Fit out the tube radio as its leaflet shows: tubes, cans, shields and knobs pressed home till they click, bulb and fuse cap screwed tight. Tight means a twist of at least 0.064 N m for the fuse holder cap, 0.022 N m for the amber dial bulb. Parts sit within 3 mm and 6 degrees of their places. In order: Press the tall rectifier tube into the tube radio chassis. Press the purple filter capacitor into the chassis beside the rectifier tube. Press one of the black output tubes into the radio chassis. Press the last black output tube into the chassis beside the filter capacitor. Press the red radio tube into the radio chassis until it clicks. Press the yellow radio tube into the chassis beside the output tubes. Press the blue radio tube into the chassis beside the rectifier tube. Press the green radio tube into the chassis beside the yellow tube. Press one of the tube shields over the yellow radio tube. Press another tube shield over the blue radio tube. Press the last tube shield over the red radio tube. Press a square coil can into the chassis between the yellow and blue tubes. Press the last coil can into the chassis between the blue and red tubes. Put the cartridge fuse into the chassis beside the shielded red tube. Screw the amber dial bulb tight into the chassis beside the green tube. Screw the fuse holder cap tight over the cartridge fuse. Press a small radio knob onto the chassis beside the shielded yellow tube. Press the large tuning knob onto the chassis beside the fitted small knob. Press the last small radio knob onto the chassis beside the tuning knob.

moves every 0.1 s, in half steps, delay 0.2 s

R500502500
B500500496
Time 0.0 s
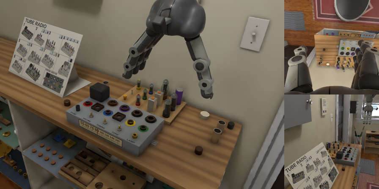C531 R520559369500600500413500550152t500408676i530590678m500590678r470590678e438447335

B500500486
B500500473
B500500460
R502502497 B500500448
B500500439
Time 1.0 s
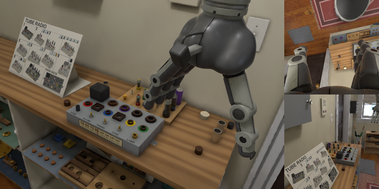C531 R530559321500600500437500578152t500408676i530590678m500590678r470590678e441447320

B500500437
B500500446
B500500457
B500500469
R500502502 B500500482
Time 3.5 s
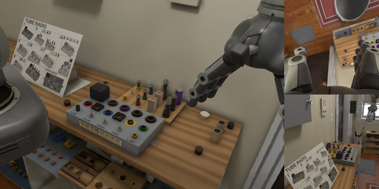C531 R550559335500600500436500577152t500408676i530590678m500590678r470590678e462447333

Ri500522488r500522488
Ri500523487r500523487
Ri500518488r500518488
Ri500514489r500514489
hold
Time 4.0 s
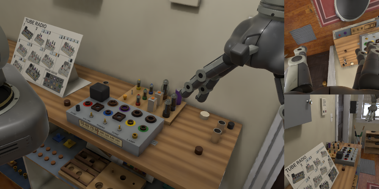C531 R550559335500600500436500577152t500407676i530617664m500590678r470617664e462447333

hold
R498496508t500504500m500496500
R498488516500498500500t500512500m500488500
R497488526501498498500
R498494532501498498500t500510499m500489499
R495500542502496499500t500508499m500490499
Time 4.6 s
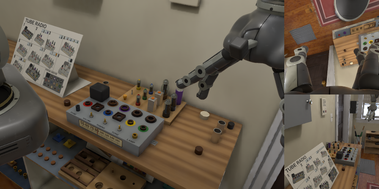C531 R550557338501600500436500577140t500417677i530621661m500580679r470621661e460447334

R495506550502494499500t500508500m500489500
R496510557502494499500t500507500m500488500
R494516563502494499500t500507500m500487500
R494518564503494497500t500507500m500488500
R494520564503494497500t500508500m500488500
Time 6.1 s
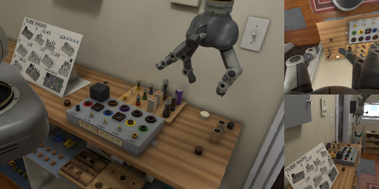C531 R545569389505600507424499565056t500451676i530621661m500530678r470621661e468450344

R494524563503494497500t500512499
R494524563503494497500
R494524563504494499500t500507498i500502498m500488497r500502498
R496522563504494499500t500503500i500504496m500499500r500504496
R494522563504494499500t500504500
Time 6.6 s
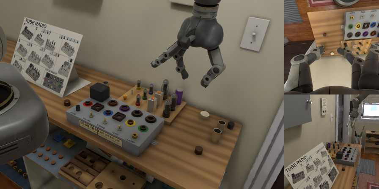C531 R544575406506599510421499561039t500465675i530621661m500527678r470621661e474453349

R492524562505494497500
R494524564505494497500t500507499i500503497m500491497r500503497
R494524564502494499500t500502500i500505496m500502500r500505496
R496522563502494499500
R494524563504494499500t500499501
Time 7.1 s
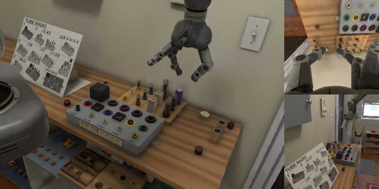C531 R542581424507599514417498556028t500471675i530619662m500522676r470620662e480458357

R492524562505494497500i500504496m500503501r500504496
R494524563505494497500
R494522563504494499500
R494524563504494499500i500504496r500504496
R494524563505494497500
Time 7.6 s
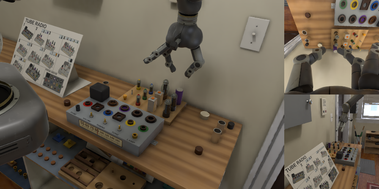C531 R540588444506598517414497551035t500470676i530621660m500528678r470621660e486465366

R494524563504494499500
R494524563504494499500
R495526561504494499500
R495526561505494497500
R494526563
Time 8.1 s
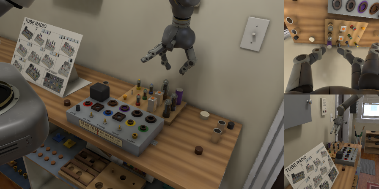C531 R539593459506598521412496546035t500470676i530622660m500528678r470622660e490473376

R495528561502496499500
R495532559504494499500
R494534554504494499500
R496534548504494499500
R495536542
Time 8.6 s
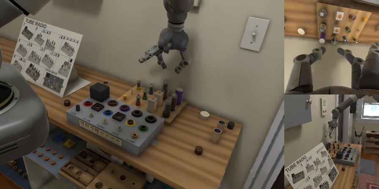C531 R537602477506597524409495542035t500470676i530622660m500528678r470622660e493483386

R497538536502496499500
R498538522
R500534508
R498522501502500501500
R500508500
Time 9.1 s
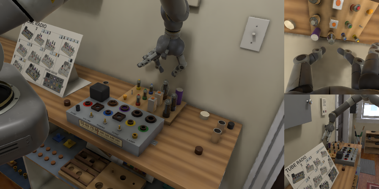C531 R537611484505597525408495539035t500470676i530622660m500528678r470622660e495492393

hold
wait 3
R500504500
hold
hold
hold
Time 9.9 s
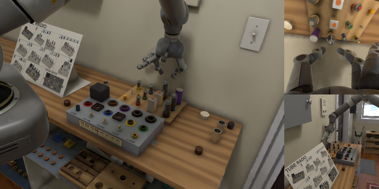C531 R537612484505597525408495539035t500470676i530622660m500528678r470622660e496493393

R500516500
R500530500
R500538500
R499538502
R500538500
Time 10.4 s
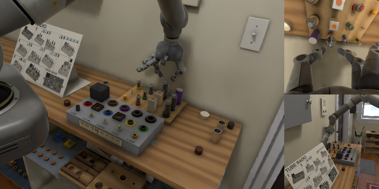C531 R537617484505597525408495539035t500470676i530622660m500528678r470622660e497496394

R501532498
R502518499
R500508500
hold
hold
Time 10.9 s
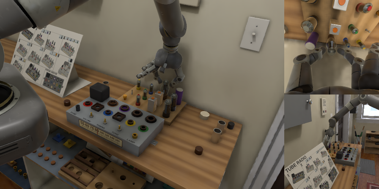C531 R537623484505597525408495539035t500470676i530622660m500528678r470622660e498499395

Rt500504500i500503497m500496500r500503497
Rt500505500m500495500
Rt500505500m500495500
Rt500505500m500495500
Rt500505500m500495500
Rt500505500m500495500
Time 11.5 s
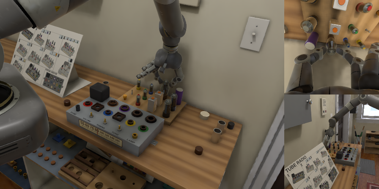C531 R537623484505597525408495539025t500475676i530621660m500523678r470621660e498499395

Rt500504499i500503497m500494498r500503497
Rt500509496i500500499m500484494r500500499
Rt500515493i500496503m500475489r500496503
Rt500517493i500494505m500474489r500494505
R500498500t500517494i500494504m500474489r500494504
R498484499i500496503r500496503
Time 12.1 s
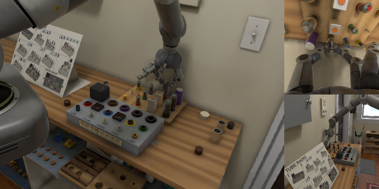C531 R537623484505597525408495539020t500477675i530614666m500521678r470614666e498499395

R496468499502500499500i500496502r500496502
R485454502i500495503r500494503
R470444505504500499500r500496502
R449442499i500494504r500493504
R431446488502500499500i500494503r500492504
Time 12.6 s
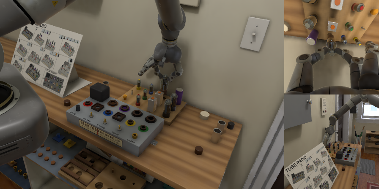C531 R533613485506596528408495539020t500477675i530607670m500521678r470606671e495491393

R418456473
R415468459
R416480451498500501500i500496502r500495502
R415488447
R411496444497498503500i500495502
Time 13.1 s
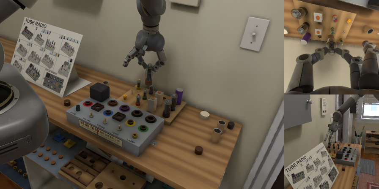C531 R509602475507596529408495540020t500478675i530600674m500521678r470597675e482472386

R414500442
R414506442496500501500
R418512443496500501500
R428522450
R444530461498500501500
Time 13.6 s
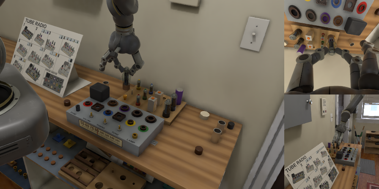C531 R488602460506596527408495539020t500478675i530595676m500521678r470595676e468460381

R469536477497500503500
R486536492
R499524498
R501510498
hold
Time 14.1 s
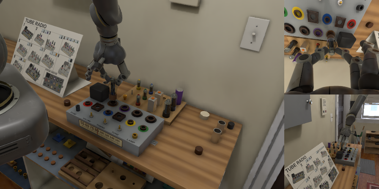C531 R480610455505597526408494539020t500478675i530595676m500521678r470595676e466461385

hold
hold
R500508500
R498512499
R500512500
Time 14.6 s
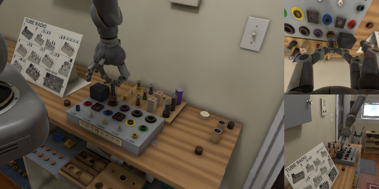C531 R480610454505597526408494539020t500478675i530595676m500521678r470595676e466461385

R500510500
R500508500
R500508500
R500510500
R500510500
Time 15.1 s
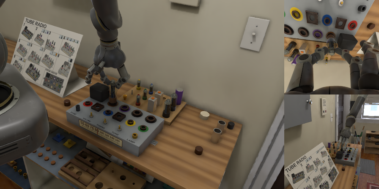C531 R480613455505597526408494539020t500478675i530595676m500521678r470595676e466463387

hold
R499504498
hold
hold
R500510500
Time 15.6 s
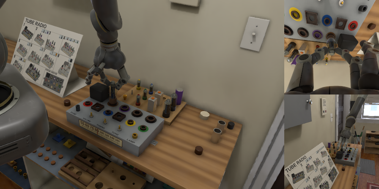C531 R480613454505597526408494539020t500478675i530595676m500521678r470595676e466463388

R500516500
R500520500
R500524500
R500524500
hold
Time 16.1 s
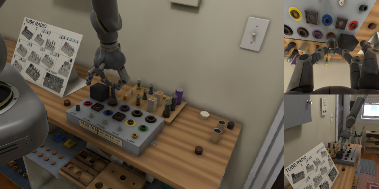C531 R480614455505596526408494539020t500478675i530595676m500521677r470595676e466464389

R498514499
R496506499
R497500497
R499496498
R499496498
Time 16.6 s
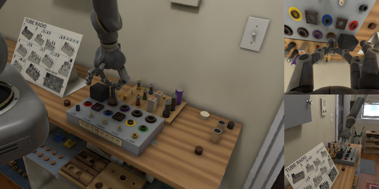C531 R480614455505596526408494539020t500478675i530595676m500521678r470595676e466463388

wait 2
R499500498t500509497m500487495
R500502500t500501500m500499500
Rt500498500m500501500
Rt500497500m500502500
Rt500496500m500503500
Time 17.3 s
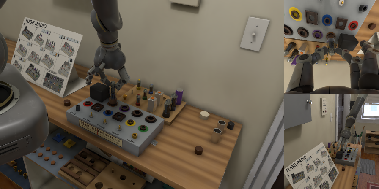C531 R480614455505597526408494539025t500475676i530595676m500523678r470595676e466463388

R500500500t500492500i500508496m500508500r500508496
R500486500t500491500i500518490m500509500r500516491
R500470500t500493500i500520488m500507500r500517491
R504458499i500519488r500516490
R514454504i500513490r500513491
R538466512500502500500i500509493r500512491
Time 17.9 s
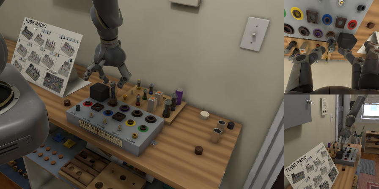C531 R480609455505596526408494539042t500467676i530612666m500532678r470610668e466460383

R563482519500504500500r500509493
R583496524500504500500i500503498
R594504527500504500500i500501499
R598510528500504500500
R600512528500504500500i500501499
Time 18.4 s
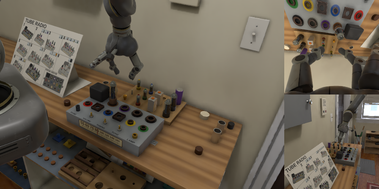C531 R496602459506597525409495541043t500466676i530625657m500532678r470624657e475463379

R600514528502504501500
R601516526502504499500i500503497
R599518526501504498500
R596520527501504498500
R598524528501506498500
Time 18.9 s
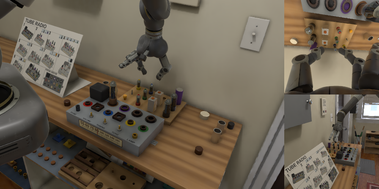C531 R526605467506597525411494545043t500466676i530623659m500532678r470625657e490476382

R594530527
R581536523501504498500
R565542519
R538542514
R515536506
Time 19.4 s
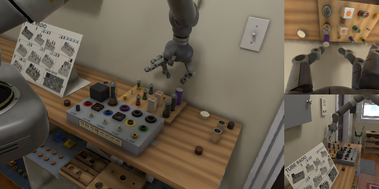C531 R550614474507597524413494548043t500466676i530622659m500532678r470625657e501495387

R502520501
R498508499
hold
R500504500
hold
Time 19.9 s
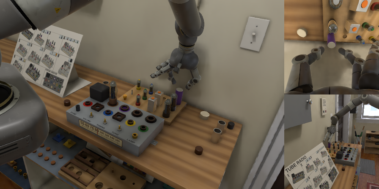C531 R552619475508597525413495548043t500466676i530622659m500532678r470625657e502499388

hold
hold
R500512500
R499524502
R501532502
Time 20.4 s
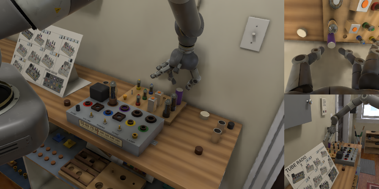C531 R552620475508597525413495548043t500466676i530622659m500532678r470625657e503499388

R501532502
R500532500
R501526498
R500516500
R500506500
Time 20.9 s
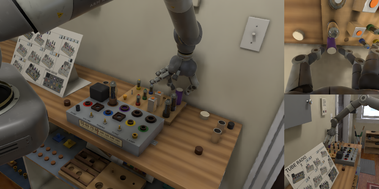C531 R552628475508597525413495548043t500466676i530622659m500532678r470625657e504504390

hold
hold
Rt500505500i500502498m500495500
Rt500506500m500494500
hold
Rt500506500i500503497m500494500
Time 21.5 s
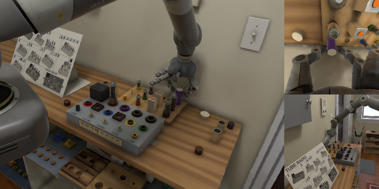C531 R552628475508597525413495548035t500470676i530621660m500528678r470625657e504505390

Rt500506500m500494500
Rt500501500m500498500
Rt500509497i500502498m500486495r500498501
Rt500517493i500499501m500472488r500495504
R500500500t500524490i500495504m500463483r500492507
R500484500i500493506r500492506
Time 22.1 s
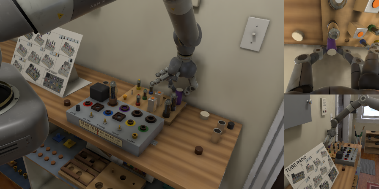C531 R552628475508597525413495548029t500473676i530620661m500525678r470623659e504505390

R496466501t500524490i500492506m500464483r500492506
R483448504502496501500t500523491i500493505r500492506
R468434504502490501500i500495503r500492505
R450428495500482500500i500498501r500492505
R432430482500476500500r500492505
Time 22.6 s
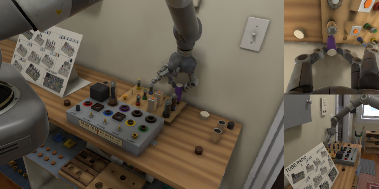C531 R549619476508596526412494546027t500474675i530608670m500525678r470612667e502496387

R422442467500474500500r500492505
R417458454500474500500
R413474446499474502500
R410482441497474503500e471442453
R410490441497474503500e469448459
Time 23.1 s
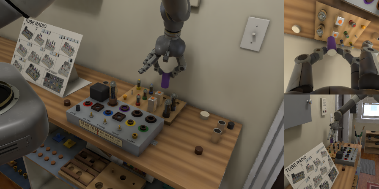C531 R527602466502596528403496523027t500474675i530603673m500525678r470600675e495477375

R407498443498474501500e471454459
R407512445499478502500e473464468
R409524452499484502500e476472481
R423542461498490501500e486488498
R439556472498492501500e494502515
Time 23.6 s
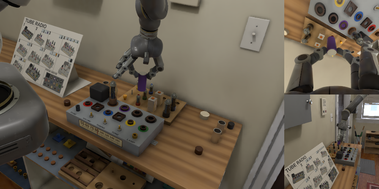C531 R504602452496596527400495503027t500474675i530603673m500525678r470599675e487466367

R465554485e501510519
R487542495e506512516
R497524497e504506507
Re501498498
R500502500
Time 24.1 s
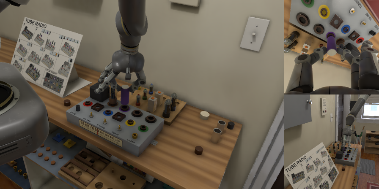C531 R493614447495597525400495498027t500474675i530603673m500525678r470599675e487469373

hold
R500504500
hold
hold
hold
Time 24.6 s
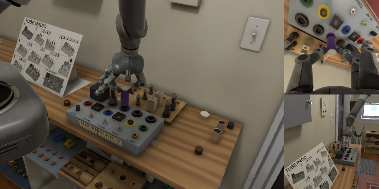C531 R493615447495597525400495499027t500474675i530603673m500525678r470599675e488469373

R502506501502500501500
R502512501
R502512499
R500510500
R500508500
R500508500
